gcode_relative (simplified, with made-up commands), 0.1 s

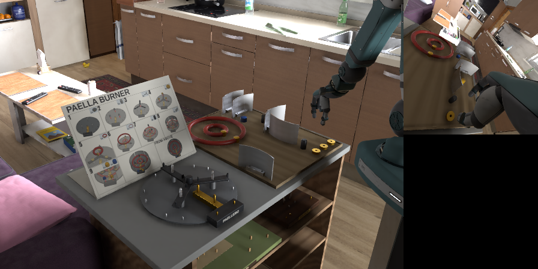R 86 -389 161, 2 0 -100, 0 -100 0, 27, tips 15 18 124, 15 76 126, 6 43 74. Base. Camera 778 742 751, -21 -86 -46, -97 23 1

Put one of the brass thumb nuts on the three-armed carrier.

G91 G1 X-20.9 Y-5.8 Z-0.1 A0.0 B0.2 C-2.9 S27.3
